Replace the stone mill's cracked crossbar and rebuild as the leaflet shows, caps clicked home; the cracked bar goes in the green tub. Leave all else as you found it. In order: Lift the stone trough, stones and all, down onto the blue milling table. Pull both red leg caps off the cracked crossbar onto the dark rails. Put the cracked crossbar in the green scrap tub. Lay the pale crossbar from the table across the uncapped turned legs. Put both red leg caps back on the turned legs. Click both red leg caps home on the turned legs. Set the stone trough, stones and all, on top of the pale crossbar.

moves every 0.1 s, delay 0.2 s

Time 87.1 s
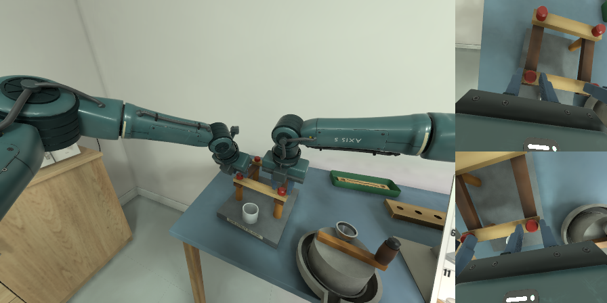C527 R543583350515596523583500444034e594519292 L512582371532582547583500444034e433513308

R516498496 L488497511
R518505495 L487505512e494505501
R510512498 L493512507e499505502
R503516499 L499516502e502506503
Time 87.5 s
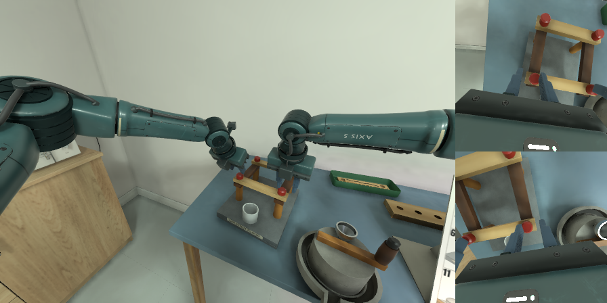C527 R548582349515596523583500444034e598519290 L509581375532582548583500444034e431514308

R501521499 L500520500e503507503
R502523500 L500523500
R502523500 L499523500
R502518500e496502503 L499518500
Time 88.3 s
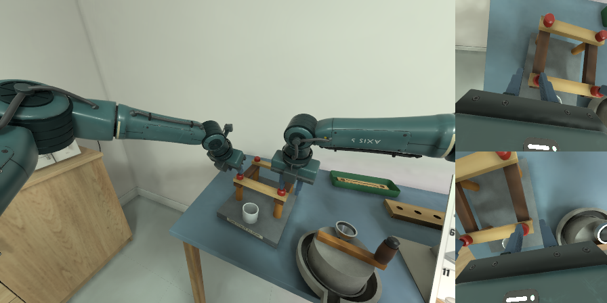C527 R548582349514596524583502444034e599518289 L508581375533581548583499444034e431514309

R483494504 L512493489
R481501505 L513501487
R490508503 L507508494e507497500
R498511501 L502511499e504500501
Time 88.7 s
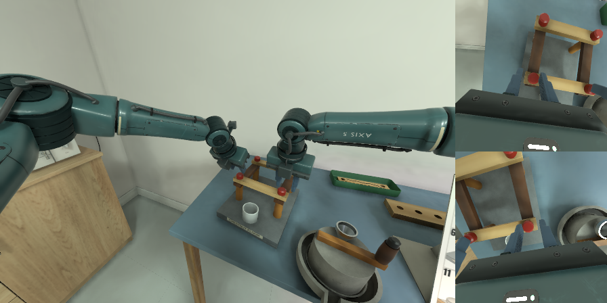C527 R544581350515596523583500444034e594518291 L512580372532582548583500444034e433513308

R500512500 L501512500
R500509500 L500510499
R500505500
hold
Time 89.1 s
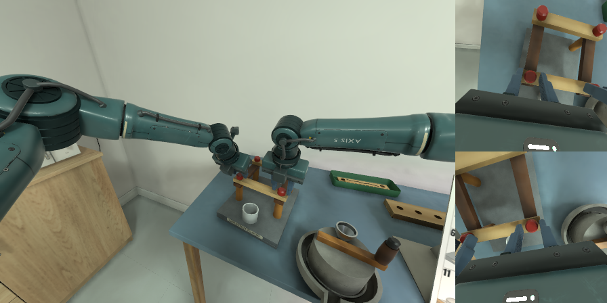C527 R543585350515596523583500444034e593520292 L512584371532582548583500444034e434514309

hold
R500501500500500500466 L500500501500500500466
hold
hold
R500500500
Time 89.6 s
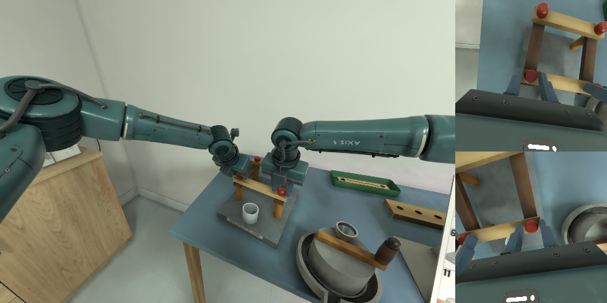C527 R543586350515596523583500444028e593520293 L512585371532582548583500444027e434514309

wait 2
R500498500 L500499500
R500496500 L500497500
hold
L500498500
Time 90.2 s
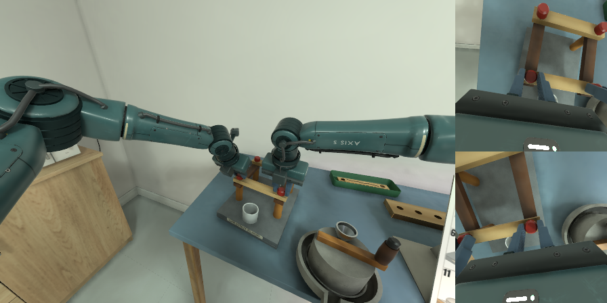C527 R543585350515596523583500444026e593520292 L512584371532582547583500444026e434514309

hold
hold
hold
R500503500 L500503500
R500506500500500500514 L500506499500500500514
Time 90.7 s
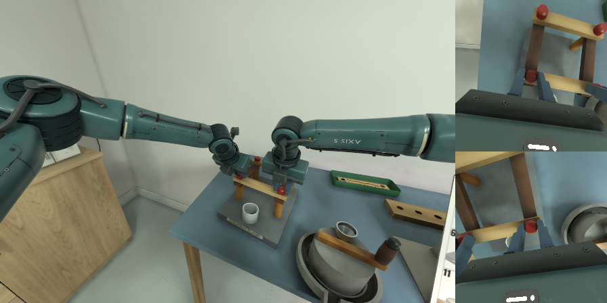C527 R543585350515596522583500444026e594519292 L512584371532582547583500444026e434513309

hold
L500503500
hold
R500499500
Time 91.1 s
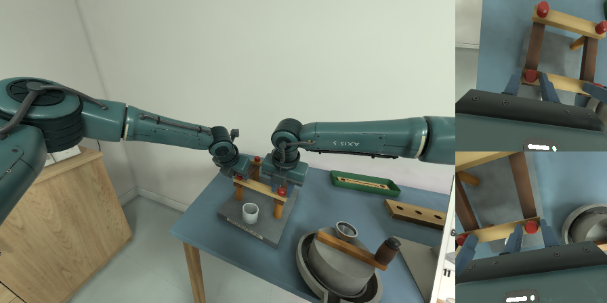C527 R543586350515596522583500444040e594520293 L512585371532582547583500444040e434514309

R500492500 L500496500
R500483500500500500496 L500491500
R501475500502500502500 L500484500
R504473502504499504500 L499481500500500500496
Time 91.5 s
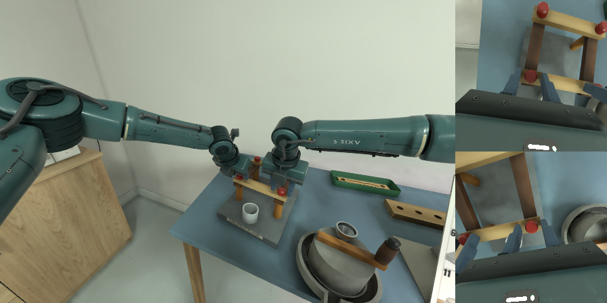C527 R543583350515596523583500444036e594519292 L513584371532582547583500444040e434514309

R513477506509498510500 L500479500
R522485510514497516500 L500480500e499490495
R528488513518496519500 L500485500
R529488513520495520500 L500489500
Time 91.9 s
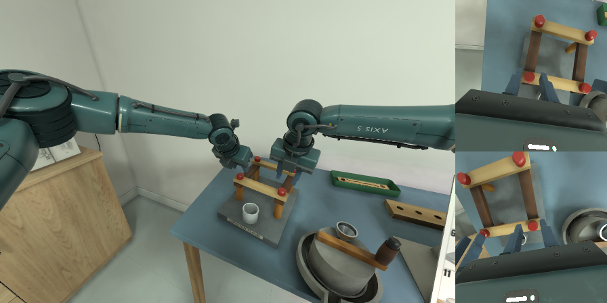C527 R547574352504595532583514446036e600517288 L513576371532582547583500444036e433512308

R523489511517496517500e536518465 L500495500
R516491508512497513500
R507494504507498507500
hold
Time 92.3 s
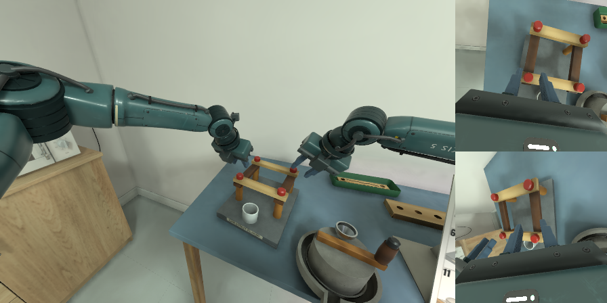C527 R557569357478581554578548459036e618525273 L512572371532582547583500444036e433509306

R500500500
hold
hold
B493498492
B480495478
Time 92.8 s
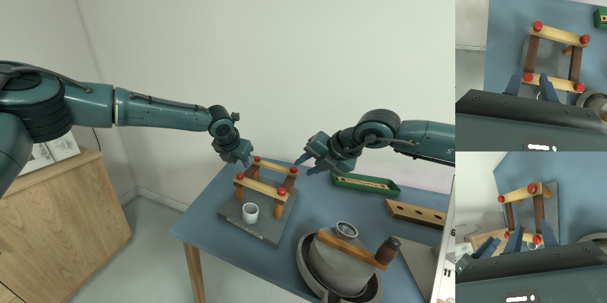C527 R558568357475578557577552463036e621527269 L513572371532582547583500444036e433509306

B465492462
B453490450
B445488441
B441487438
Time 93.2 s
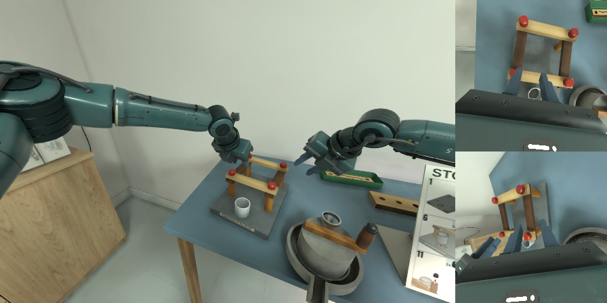C527 R559569357475578557577552462036e623527263 L513573371532582547583500444036e435509305

B442488438
B446489442
B454490451
B466492464
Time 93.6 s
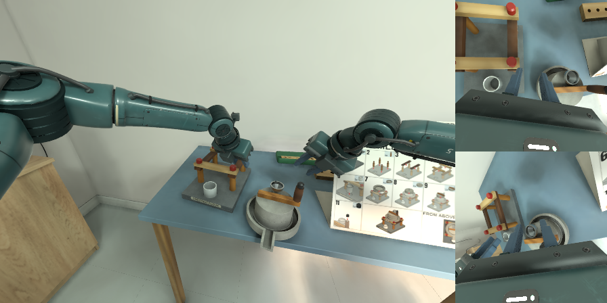C527 R558568357475578557577552462036e622527264 L513572371532582547583500444036e435509305

B480495478
hold
hold
hold
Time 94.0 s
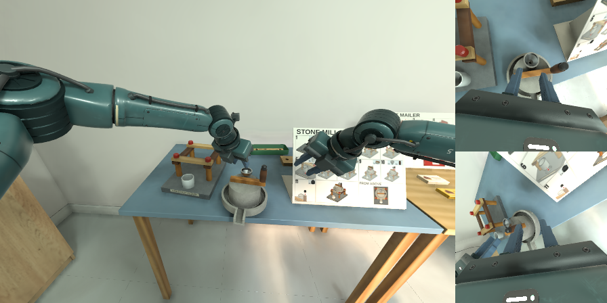C527 R558568357475578557577552463036e621527269 L512572371532582548583500444036e433509307

hold
hold
hold
hold
